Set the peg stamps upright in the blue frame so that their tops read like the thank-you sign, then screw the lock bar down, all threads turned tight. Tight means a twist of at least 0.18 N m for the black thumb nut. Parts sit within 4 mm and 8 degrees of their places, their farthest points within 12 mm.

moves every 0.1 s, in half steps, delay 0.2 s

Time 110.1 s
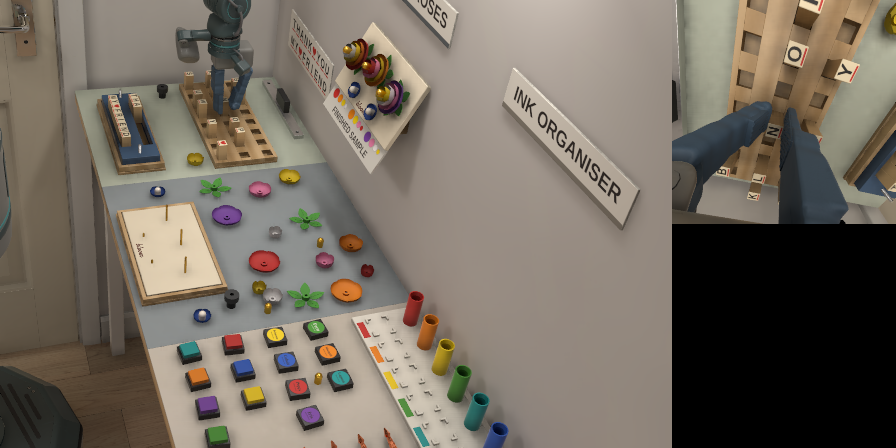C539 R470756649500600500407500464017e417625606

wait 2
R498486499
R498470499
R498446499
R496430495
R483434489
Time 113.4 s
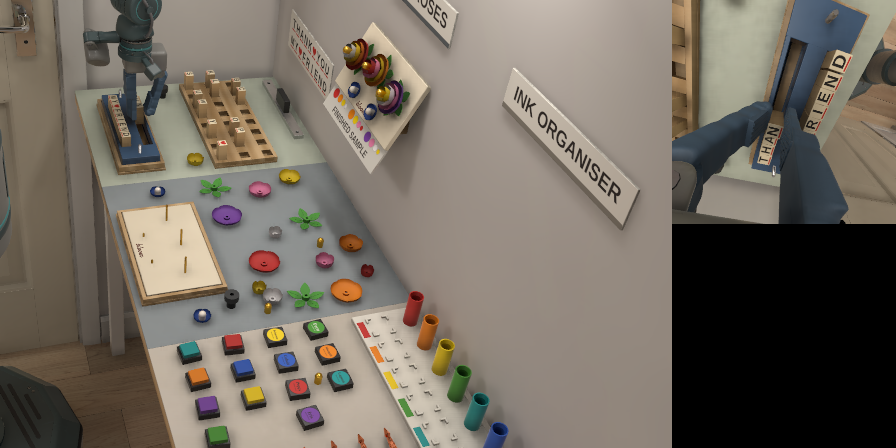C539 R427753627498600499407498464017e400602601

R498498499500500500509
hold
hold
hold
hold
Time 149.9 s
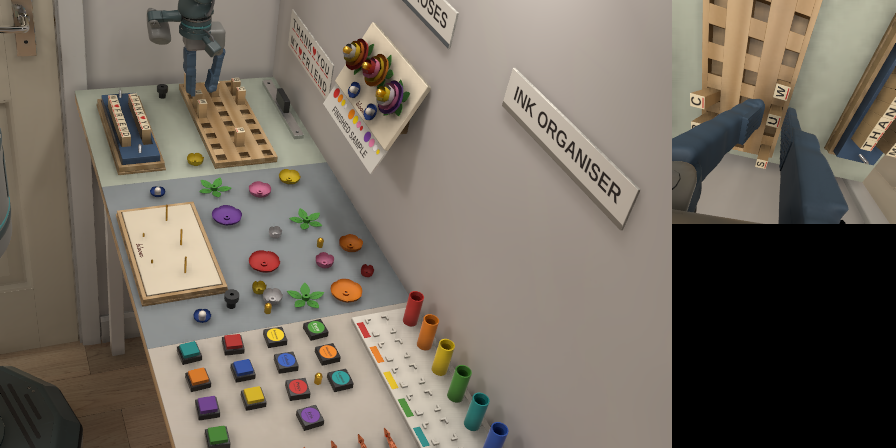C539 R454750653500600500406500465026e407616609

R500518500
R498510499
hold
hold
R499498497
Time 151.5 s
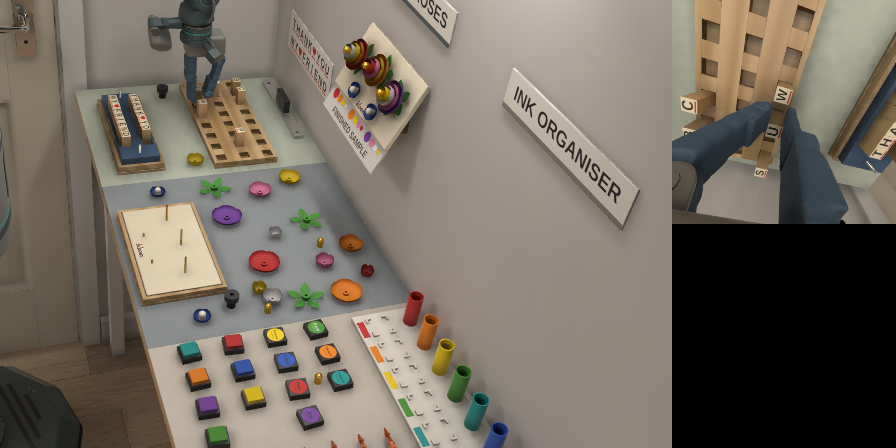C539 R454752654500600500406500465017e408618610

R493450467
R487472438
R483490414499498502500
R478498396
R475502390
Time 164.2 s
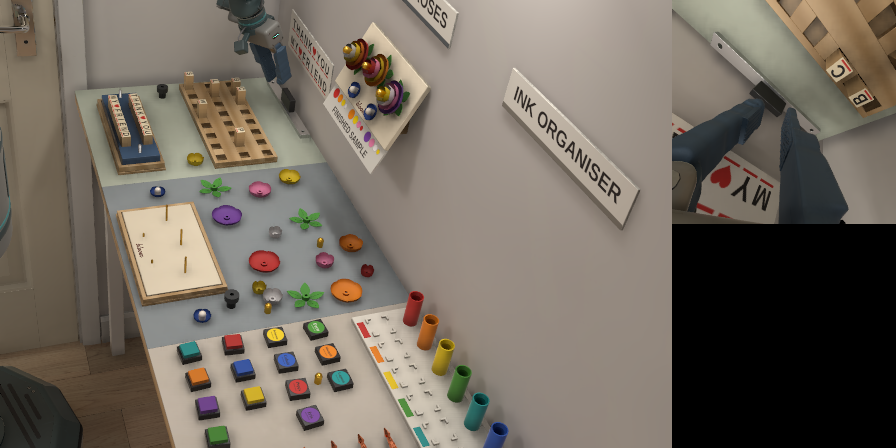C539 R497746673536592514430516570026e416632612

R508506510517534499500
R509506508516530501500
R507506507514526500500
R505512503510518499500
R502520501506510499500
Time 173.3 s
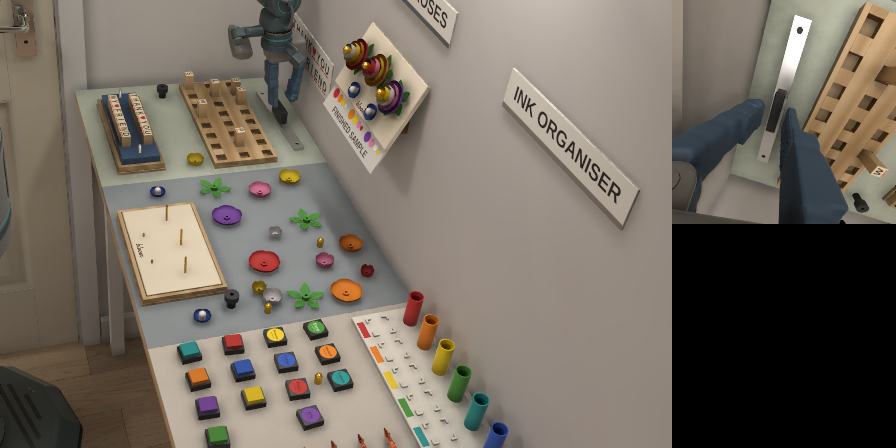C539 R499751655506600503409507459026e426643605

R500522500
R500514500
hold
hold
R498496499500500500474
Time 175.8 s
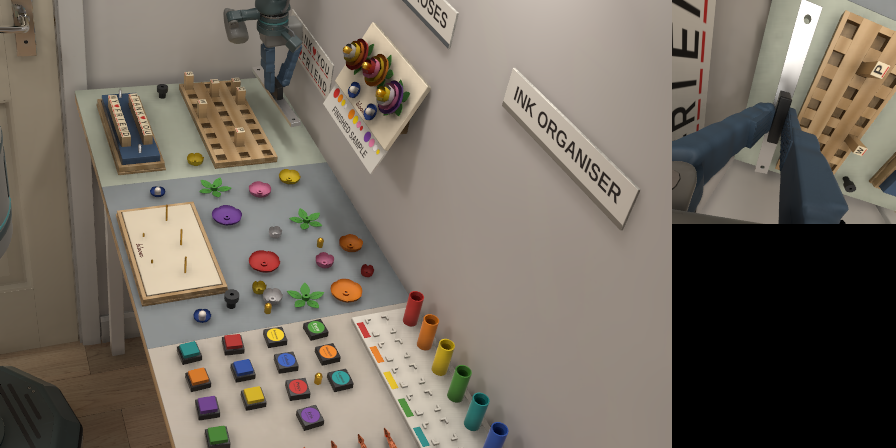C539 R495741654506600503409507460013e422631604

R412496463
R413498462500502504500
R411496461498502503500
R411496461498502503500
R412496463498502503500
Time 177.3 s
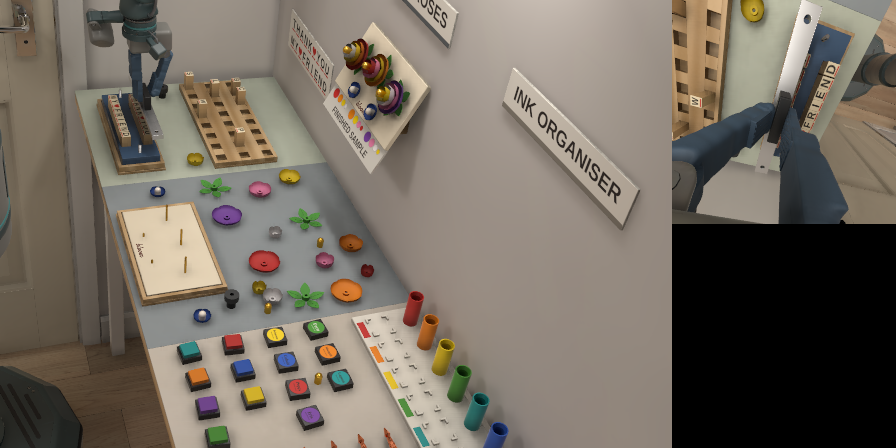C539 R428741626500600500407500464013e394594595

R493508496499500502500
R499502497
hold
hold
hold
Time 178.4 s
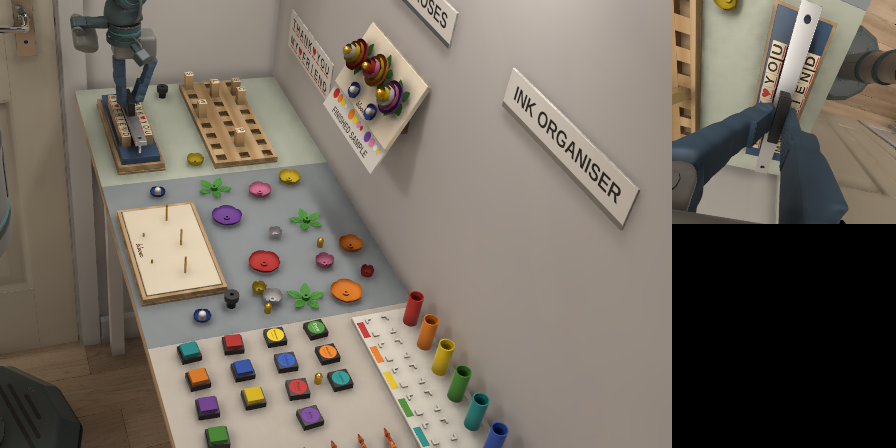C539 R422744624499600499407499464013e393594596

hold
R498494499500502500500
R498496499
R498500499
R499506497
R499508497
R499512497
R498514499
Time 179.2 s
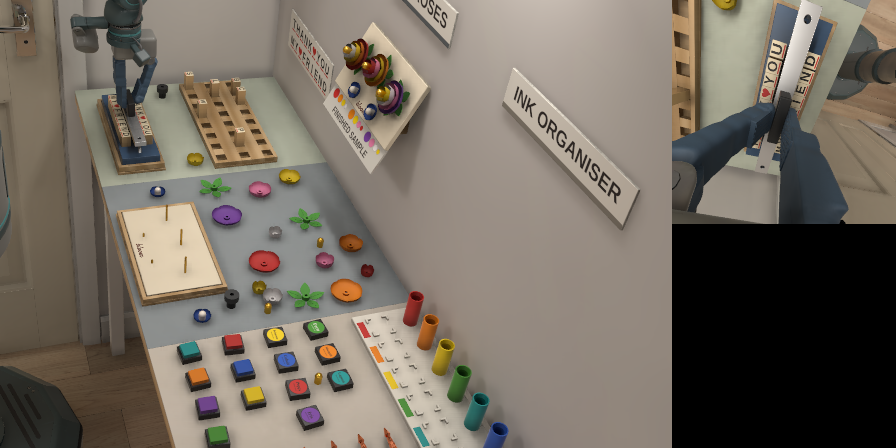C539 R422744624499600499406499465013e394594596

R498516499
R498516499
R499510497
R499506497500500500510
R498500499500500500509
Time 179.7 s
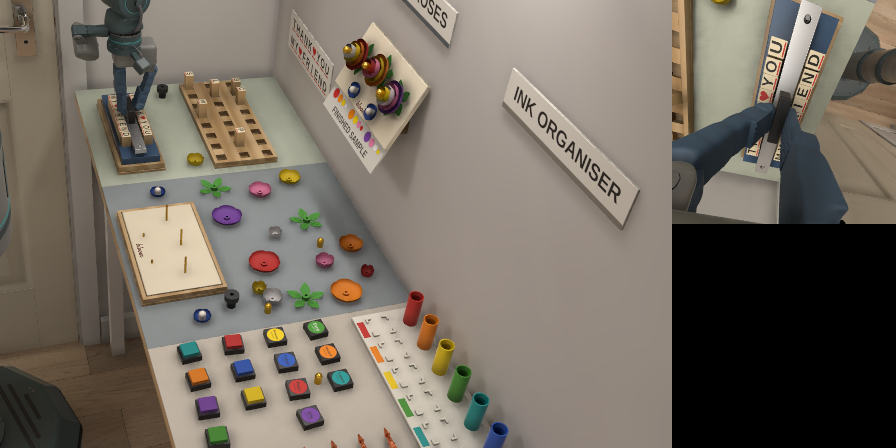C539 R422749624499600499406499465013e396597599

hold
hold
hold
hold
hold
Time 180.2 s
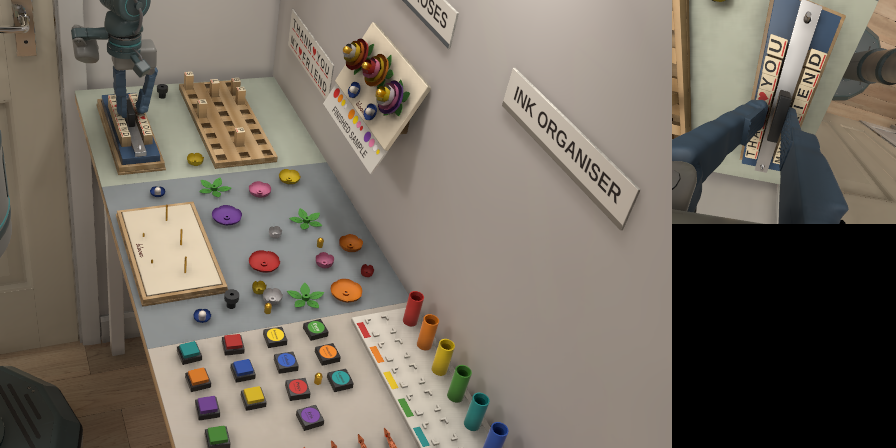C539 R422750624499600499406499465022e397598599

hold
R498486496
R497474498500498500512
R498462503500494500500
R501458513500490500500
R506470528500480500500
R509488539500472500500
R512498548500466500500
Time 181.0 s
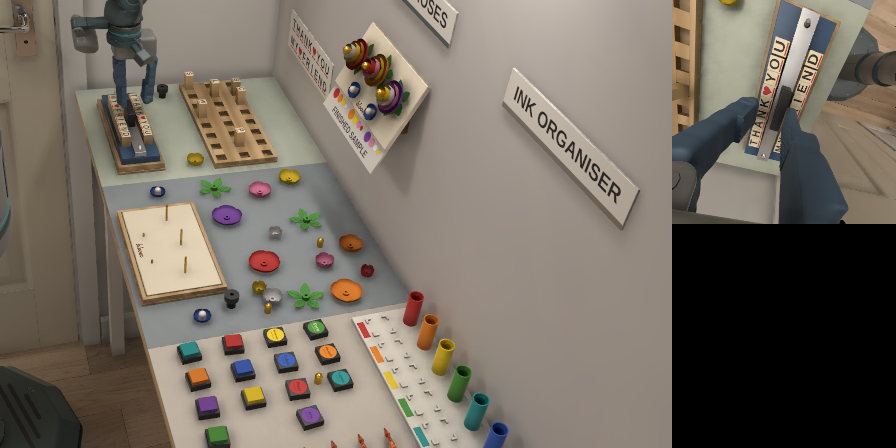C539 R422743625499600499408499461034e393594596

R515498552501462498500
R514498553503460499500
R514498553502458501500
R515498555500460500500
R515498555501460498500
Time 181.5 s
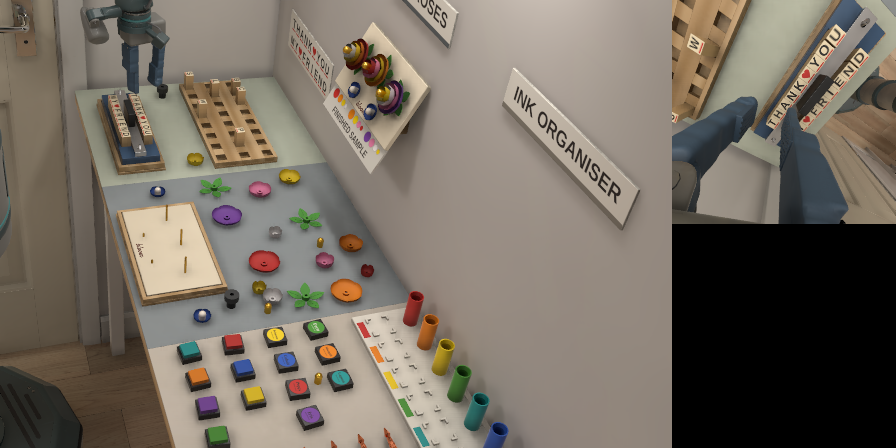C539 R426742638499600499424499435034e392597601

R514498556501460498500
R514498553503460499500
R514498553502460501500
R515498552500462500500
R513500546501466498500
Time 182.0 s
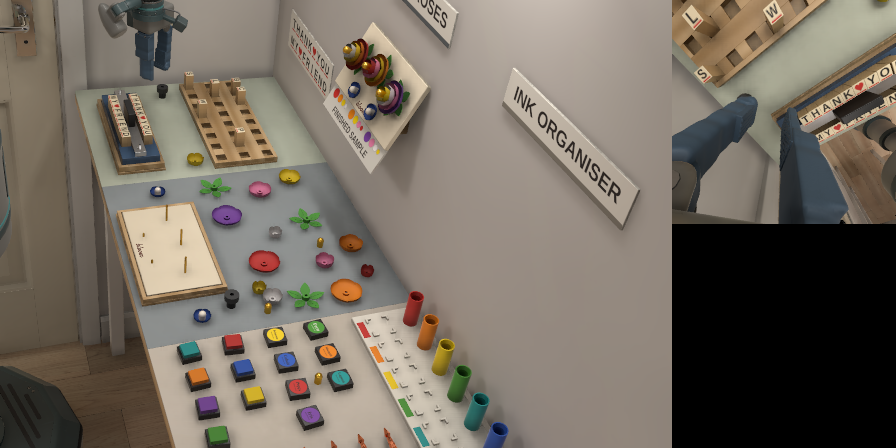C539 R430742653500600499453499412034e393603608

R509506539501470498500
R506524525503480499500
R503546514503490499500
R502552504500496500500
R500544500
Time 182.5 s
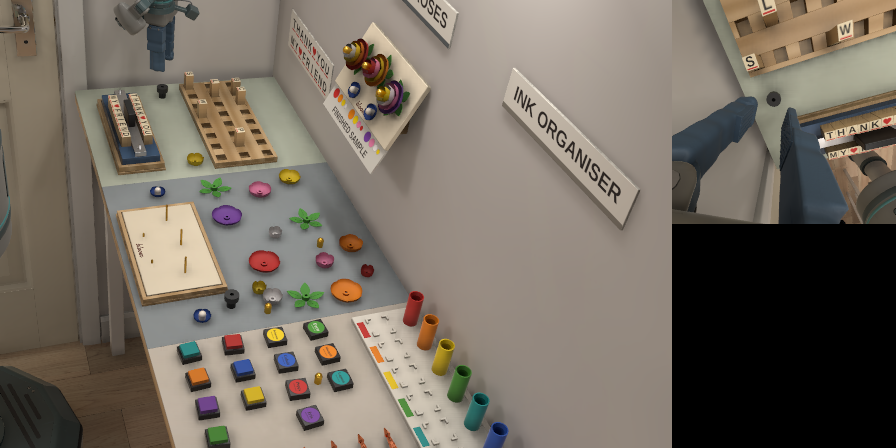C539 R433744664500600500480500402034e394609614

R499528497
R499514494
hold
R499500497
hold
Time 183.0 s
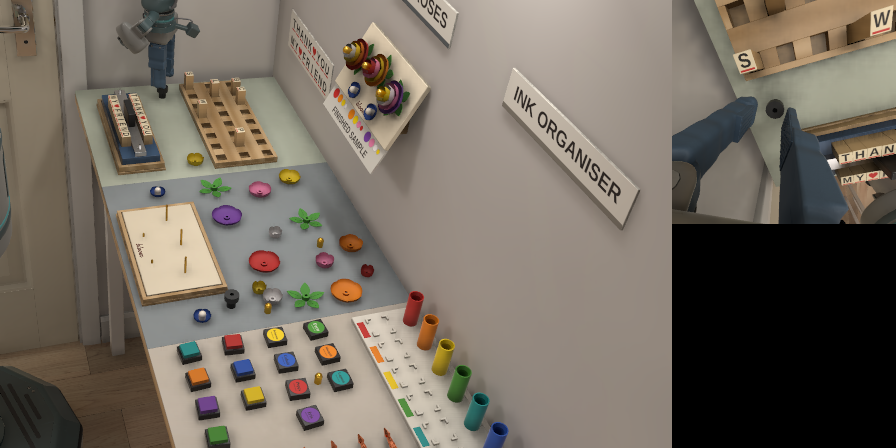C539 R433755665500600499482499402034e397616618

hold
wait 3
R500496496
hold
R500496496
hold
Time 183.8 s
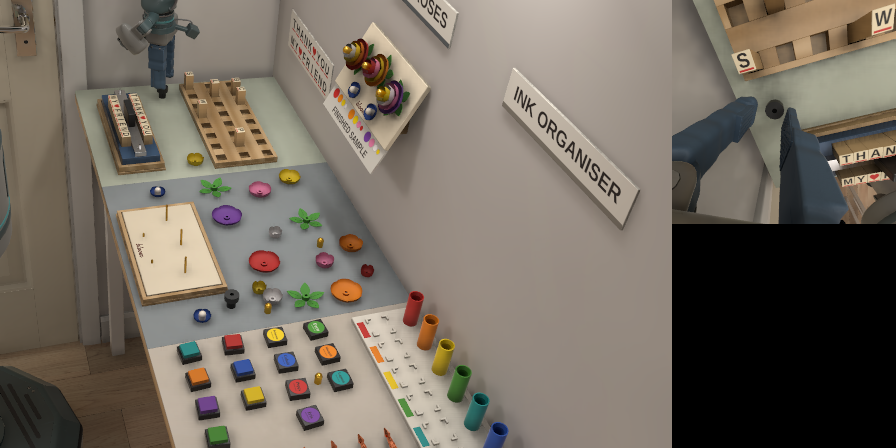C539 R433755665500600500482499402034e397617618

hold
R499500497
R500506496
R500516496
R499524497
R500524500
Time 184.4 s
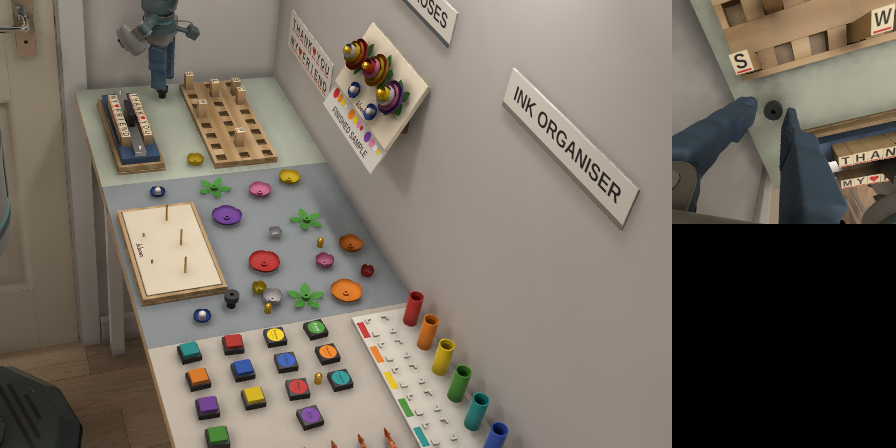C539 R433756665500600500482499402034e397617618

R501518503
R500510500
hold
hold
R499498497503500499466
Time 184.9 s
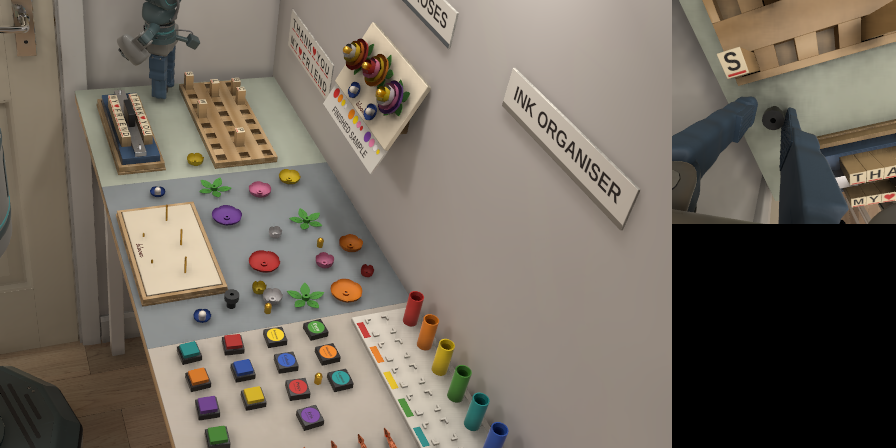C539 R434761665500600499482499402034e399621620

R499498497
R499498497500500500500
hold
hold
hold
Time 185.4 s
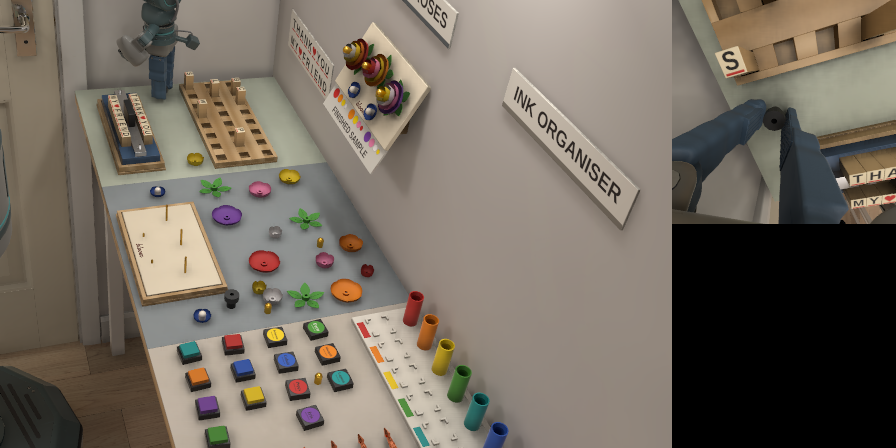C539 R434762665500600500482500402024e399621620

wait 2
R499486497
R499472497
R499450497
R499434497
R499430497500498500500
R497442493500496500500
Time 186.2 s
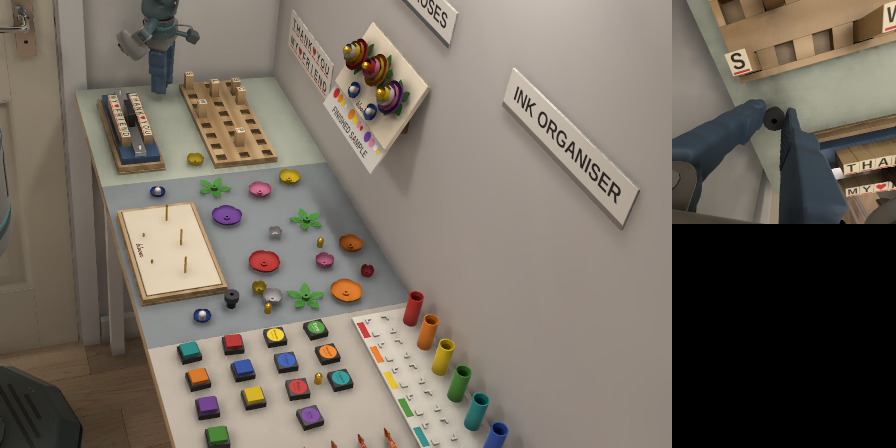C539 R433757665500600500482500402024e398617618

R494464491500490500500
R488484485500482500500
R482494479499472502500
R478498474499466502500
R477496473500464500500
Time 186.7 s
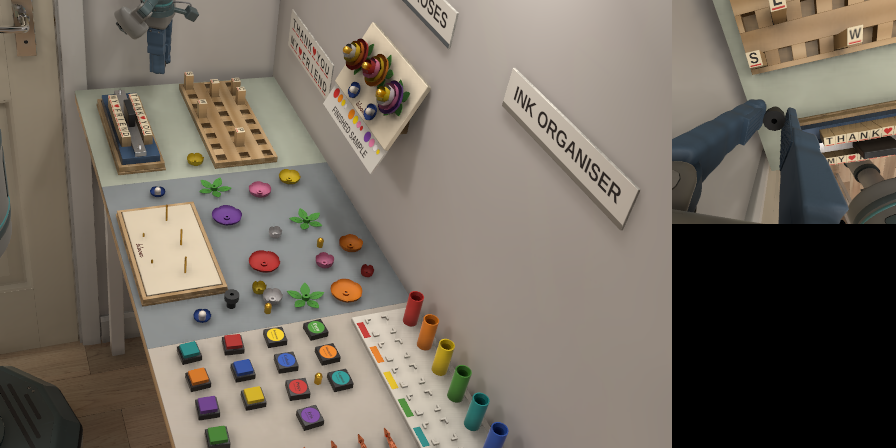C539 R432745664500600500489500401024e394609614

R475496472500462500500
R473496471500462500500
R475498472500462500500
R476498471500462500500
R476498471500462500500
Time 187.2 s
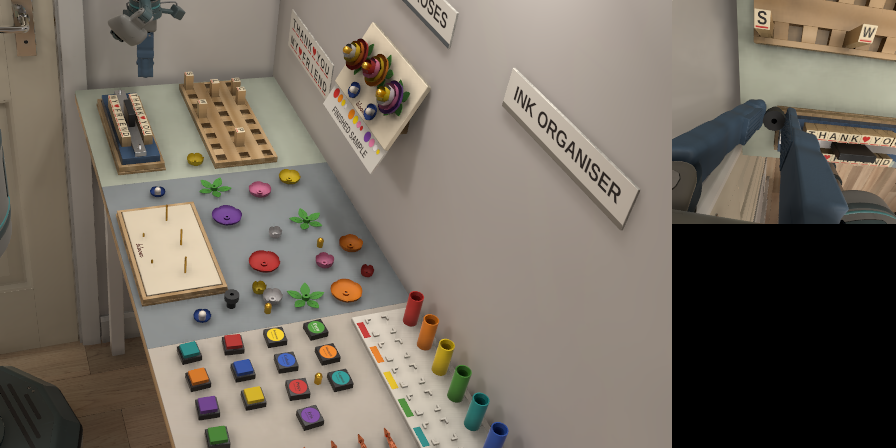C539 R426745657500600500522500402024e392605611

R475496472500464500500
R475498472500464500500
R477498473497466501500
R481498478500470500500
R486502484500478500500
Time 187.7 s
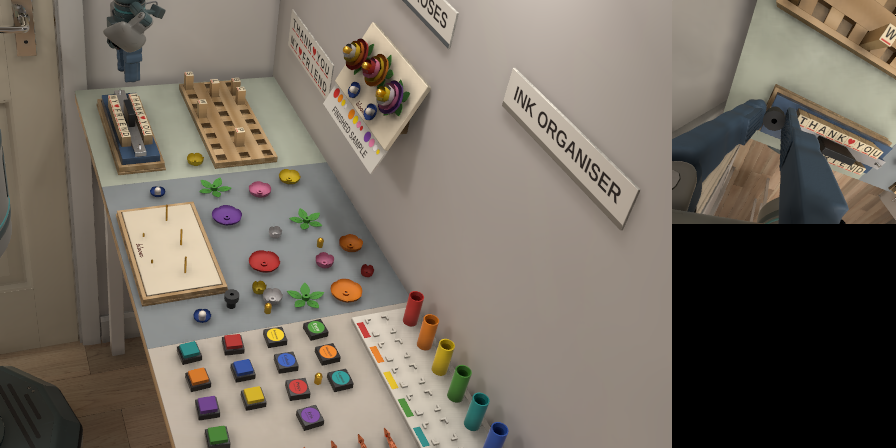C539 R420745651500600500553500415024e389601609

R490510489500486500500
R494510494
R498508496500498500500
hold
R499500497
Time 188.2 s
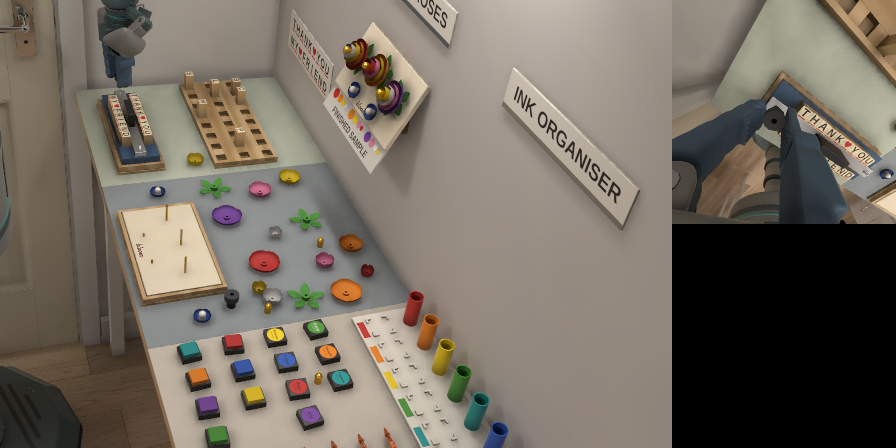C539 R416747647500600500567500426024e388600609

hold
hold
R499504497
R499510497
R499512497
R499510497500504500500
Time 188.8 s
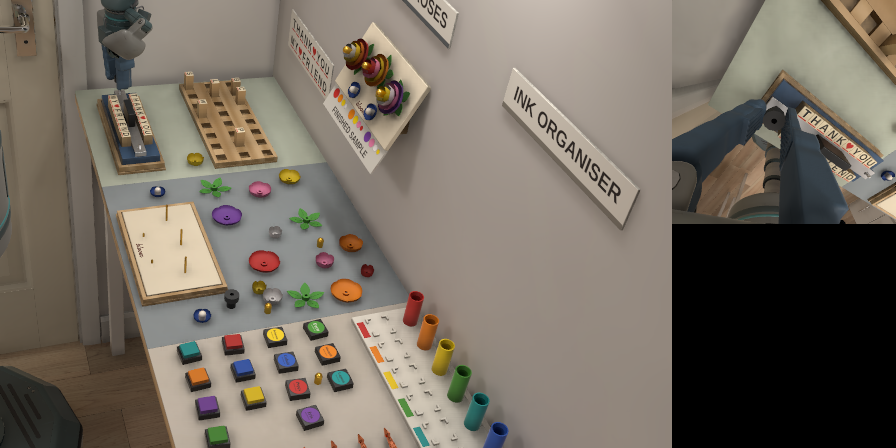C539 R416748647500600500567500426024e389601609

R496506495500530500500
R493500496502562501500
R492500495502590501500
R489500495502608501500
R488500497502616501500
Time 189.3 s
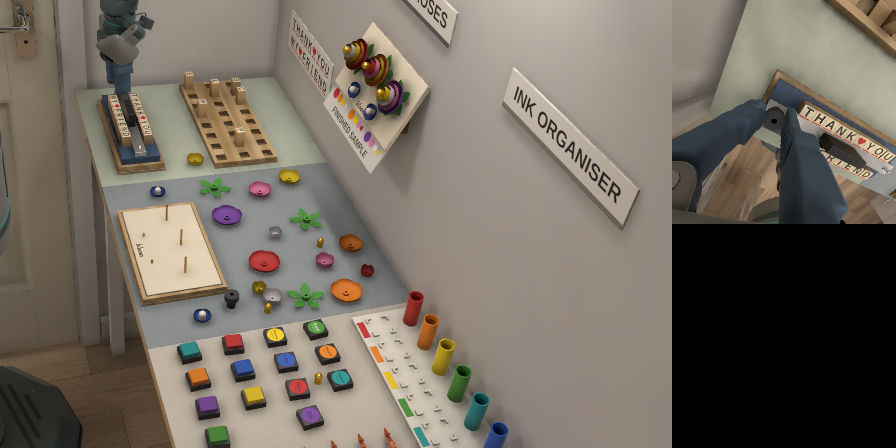C539 R416750647500600500550500413024e389603611

R488500500502618501500
R489500502502618501500
R490500505502618501500
R491500506502618501500
R493500507502616501500
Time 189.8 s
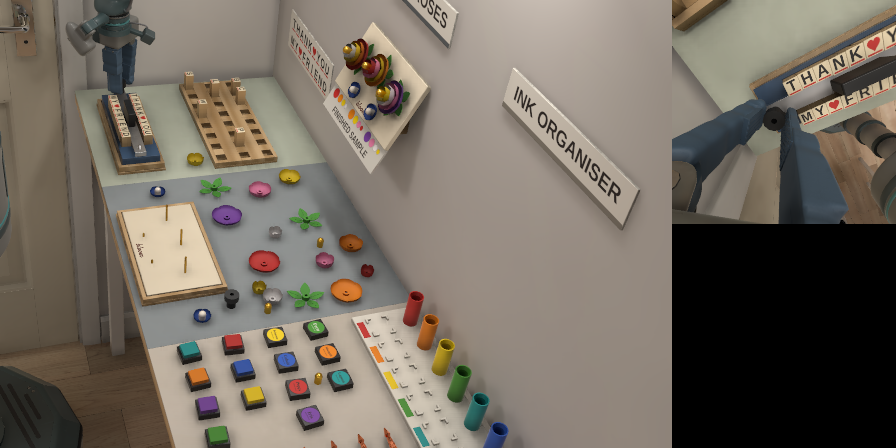C539 R413750647500600500453500412024e388602611

R496500507502602501500
R497500505503582499500
R499500502503548499500
R498500499
R499498497500504500500
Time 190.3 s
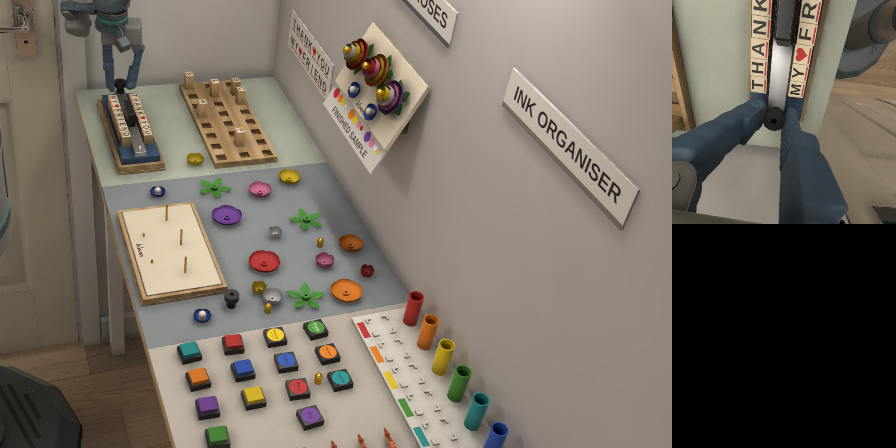C539 R412751650500600499401500486024e387603612

hold
hold
R499500497500500500510
R499500497500500500507
hold
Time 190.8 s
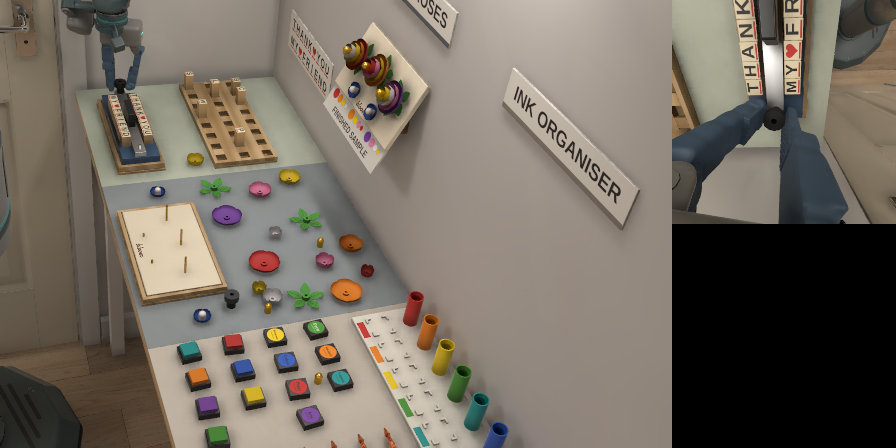C539 R412751650500600500400500495024e387603612

R499496497
R499496497500494500500
R497494493500470500500
R496492488500444500500
R500492486500418500500
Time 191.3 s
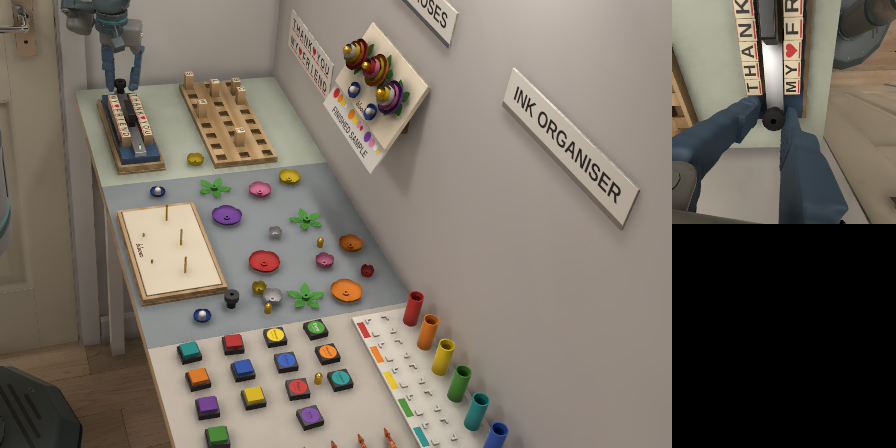C539 R411751650500600500400500494031e387603613

R505494484500402500500
R509496486500394500500
R510498488500392500500
R511498490500392500500
R511498493500392500500
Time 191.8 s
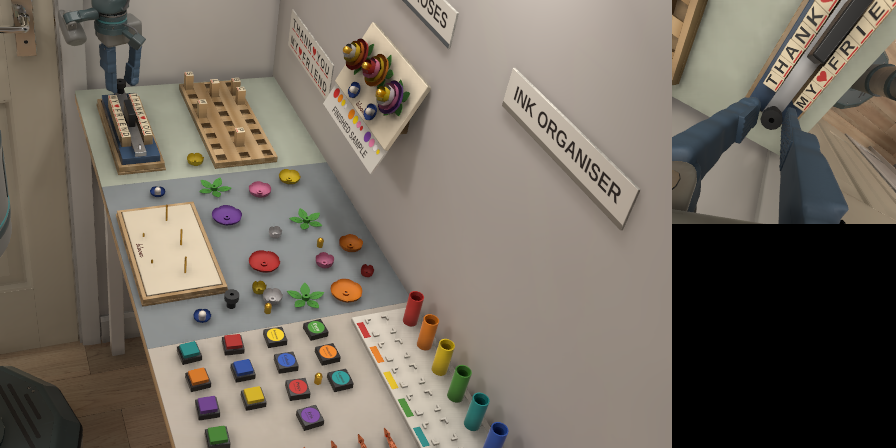C539 R412750647500600500430500429031e387601611

R514496497498392499500
R513498499498394499500
R511498502500404500500
R508498503500418500500
R505498503500440500500
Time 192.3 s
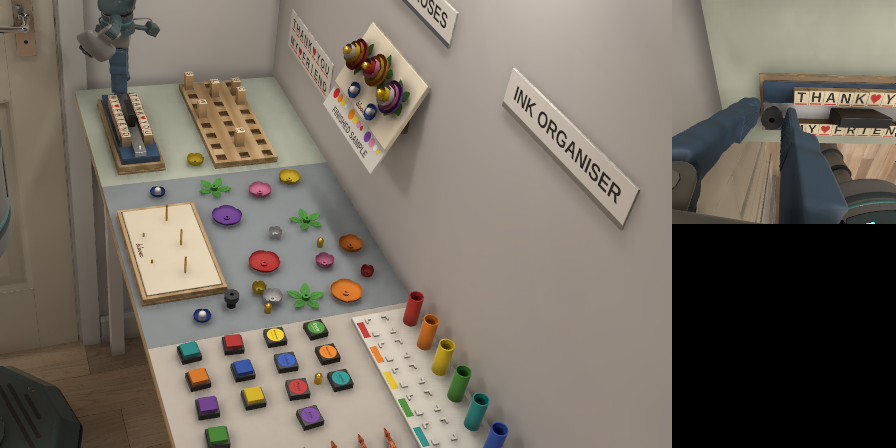C539 R415750646500600500519500402031e389602610

R501500503501462498469
R500500500501482498500
hold
hold
R499498497500506500500
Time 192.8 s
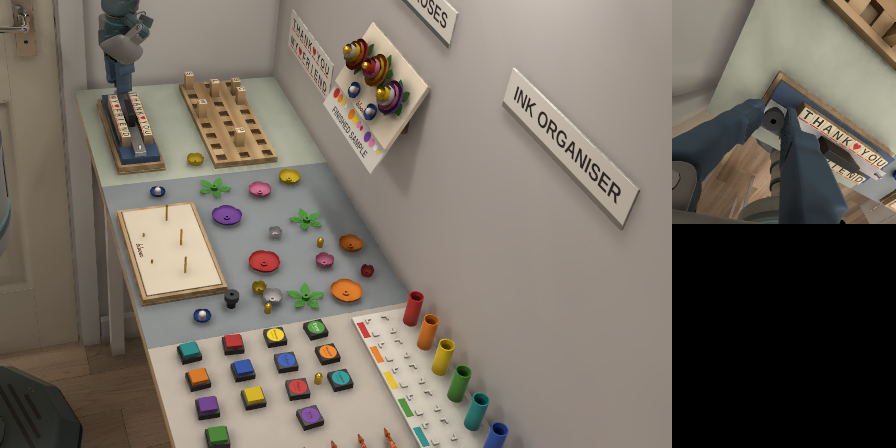C539 R417750647500600500563500422024e390602610

R496498495500530500500
R493498496500560500500
R490498494502588501500
R489498495502604501500
R488498497502612501500
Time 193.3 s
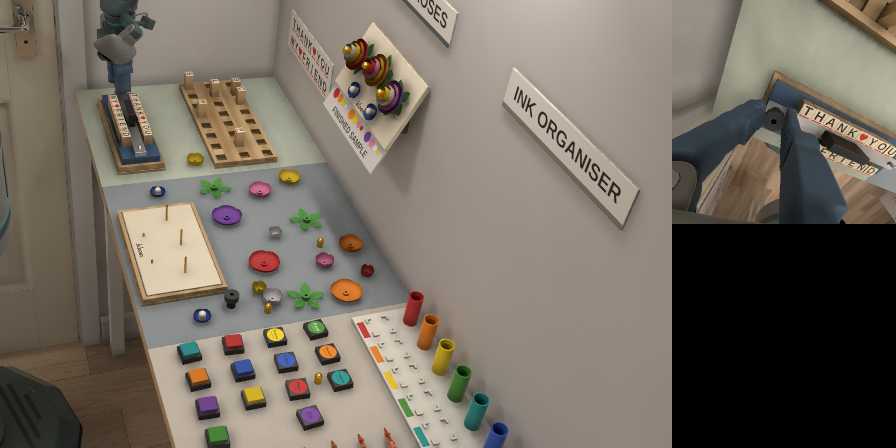C539 R416750647501600500545500411024e389602611

R487498499502616501500
R487498501502616501500
R488498504502614501500
R490498508502614501500
R492498509503612499500
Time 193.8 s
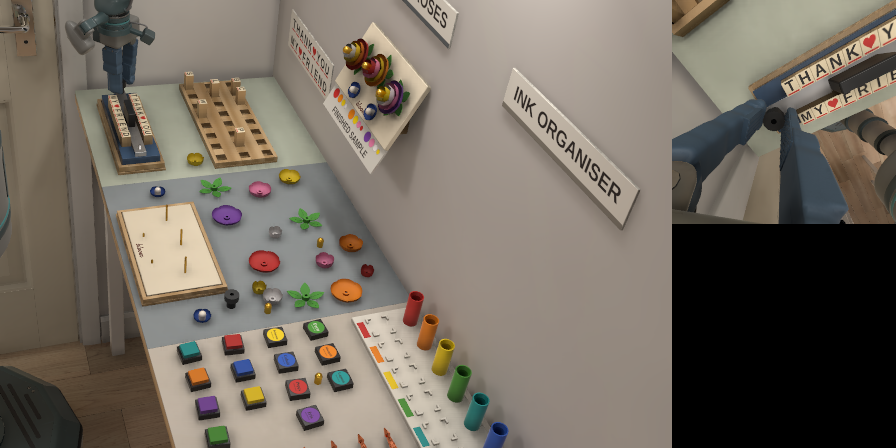C539 R413750647501600499450500414024e388602611

R495498508503600499500
R497498505503580499510
R498498503503546499507
hold
hold
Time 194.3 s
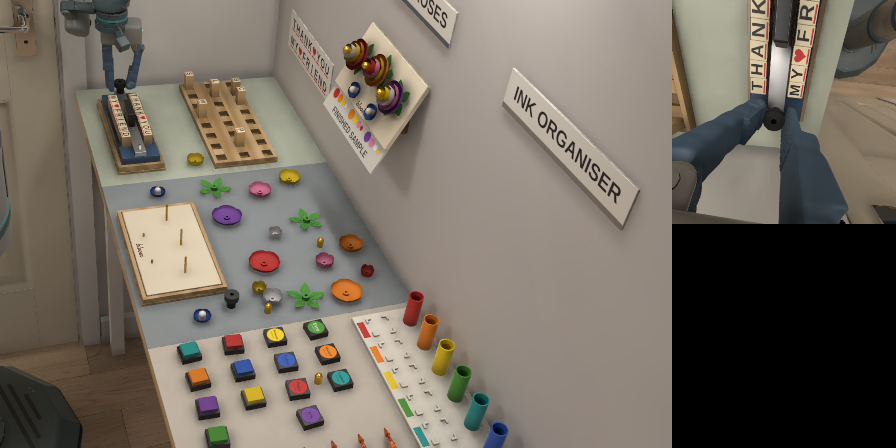C539 R411750649500600499401500487024e387602612

R500496496502496501500
R498494492500472500500
R498494489500444500500
R499496487500418500500
R504498486500402500500
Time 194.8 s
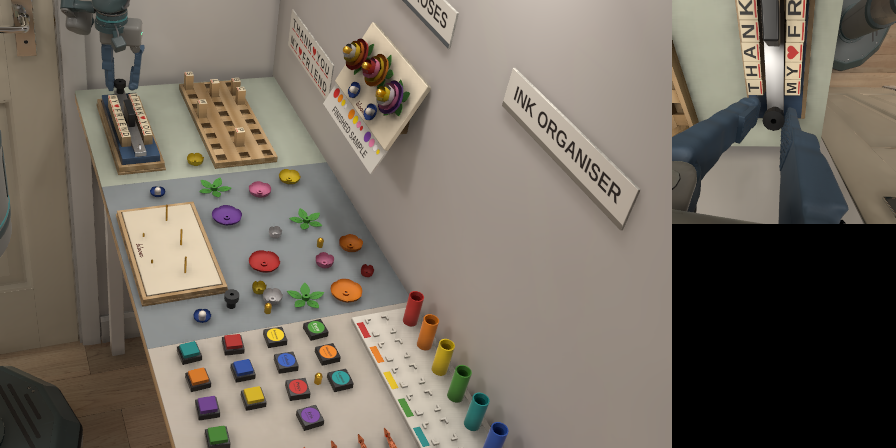C539 R411750649500600500401500487031e387602612

R509498486500394500500
R509496489500392500500
R511496490500392500500
R511498493498394499500
R514498497498394499500
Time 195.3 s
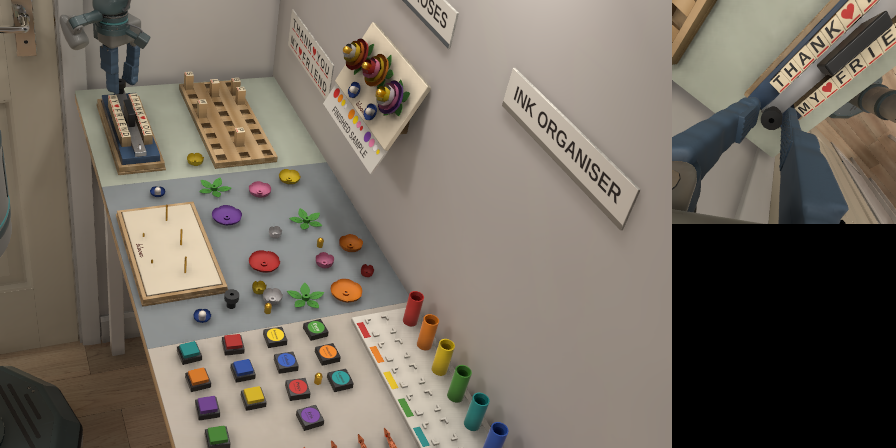C539 R412750647500600500445500417031e388601610

R513498499500394500500
R512498500500402500500
R508498503500416500500
R505498503501440498500
R501500503501464498469
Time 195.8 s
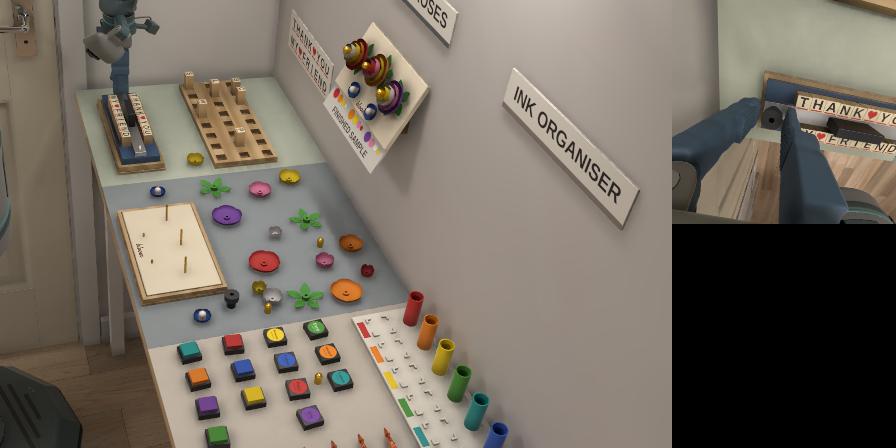C539 R416750646499600500535500406031e389602610

R500500500500484500500
R498498499500494500500
hold
hold
hold
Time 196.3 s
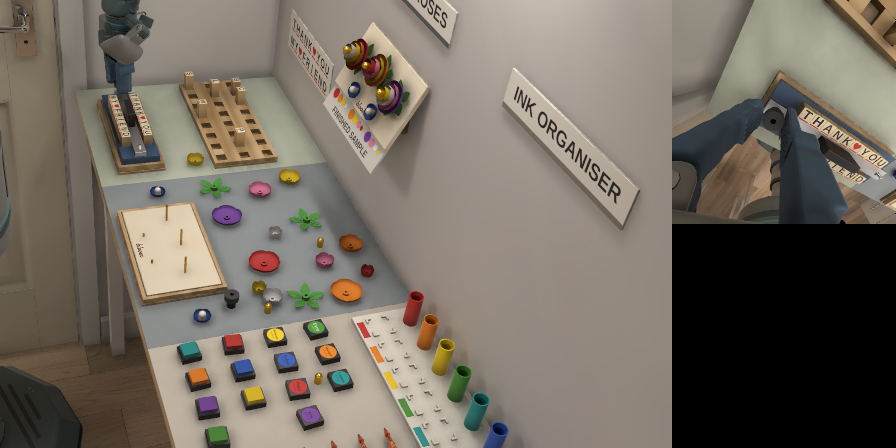C539 R416750647500600500562500421024e390603610

R499496497500506500500
R498496496500530500500
R494496494500560500500
R492496495502588501500
R489496495502604501500
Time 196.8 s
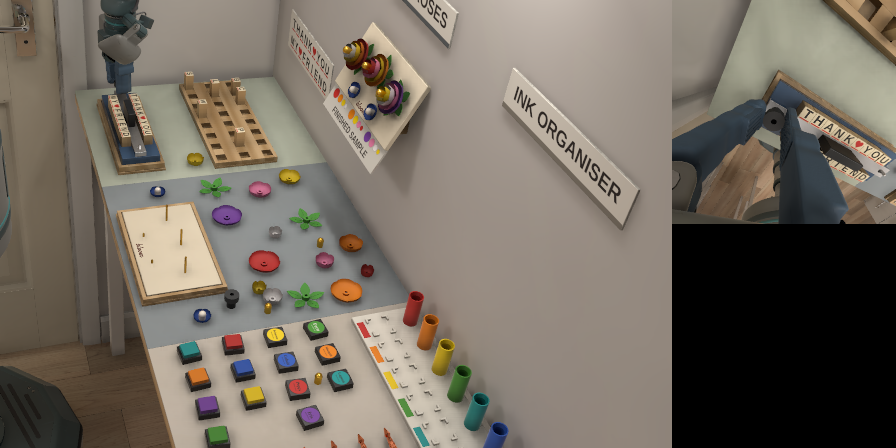C539 R416750647500600500555500417024e389603611

R488496497502612501500
R487496499502614501500
R489496502502614501500
R490496505502614501500
R491496506502614501500
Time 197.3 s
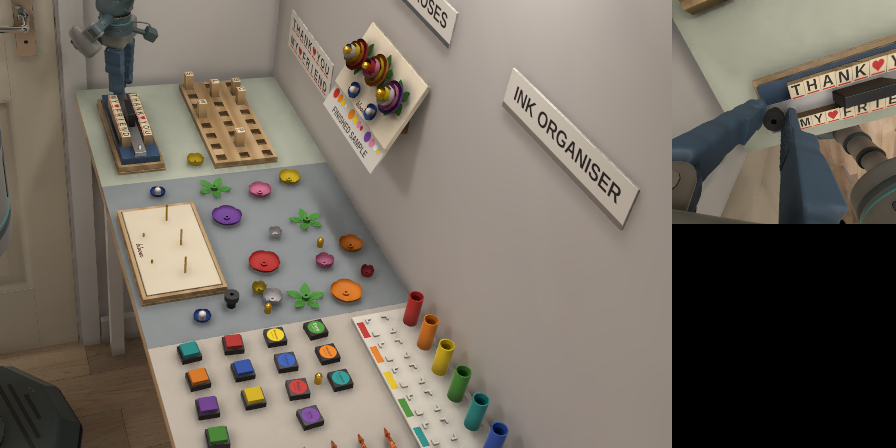C539 R414750647500600500468500405024e388602611

R492496509503612499500
R495496508503598499500
R497496505503580499500
R498496503502546501500
R498496499500518500500
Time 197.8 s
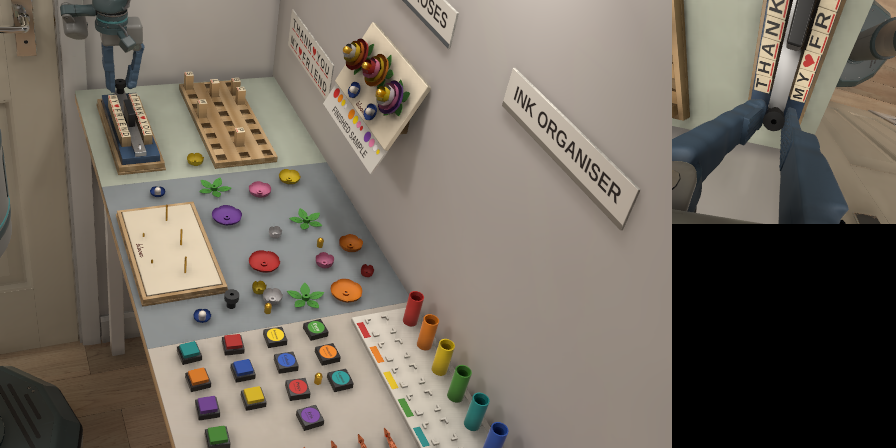C539 R412750649500600500403500474024e387602612

hold
hold
R499496497500498500510
R499496497500498500507
hold
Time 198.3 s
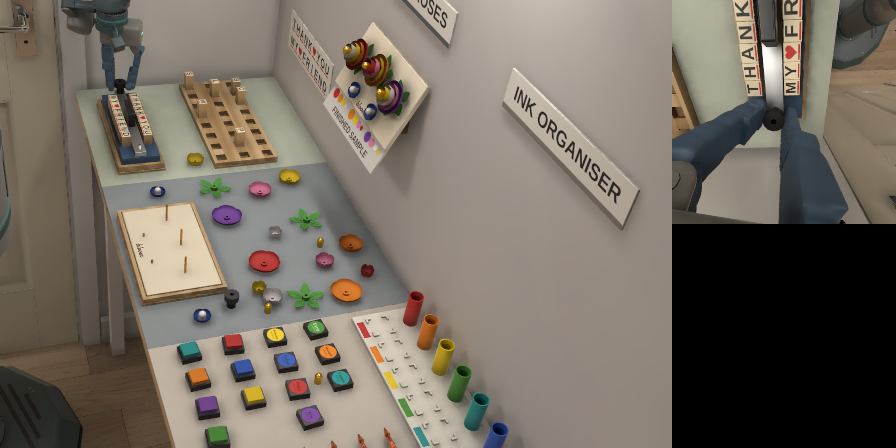C539 R411750650500600500400500495024e387602612

hold
R499498497501496498500
R497496493500472500500
R496494491500444500500
R501496487500418500500
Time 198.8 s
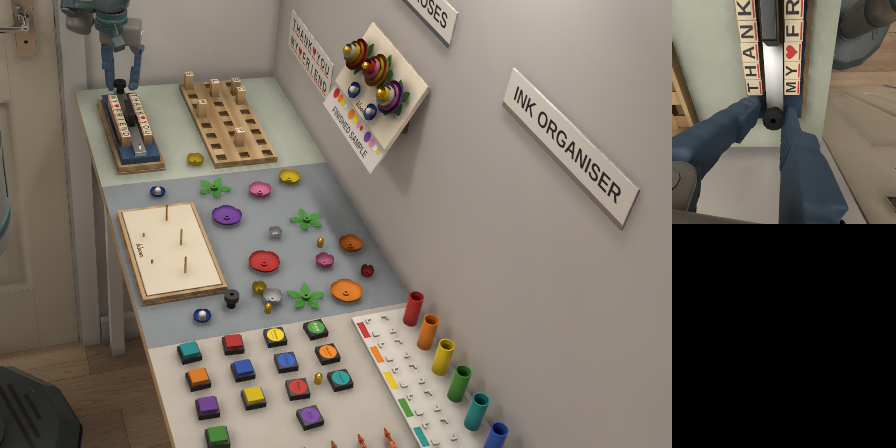C539 R411750650500600500400500492031e387602612

R504498486500402500500
R509498486500394500500
R509496489500394500500
R511496490500394500500
R511496493498392499500
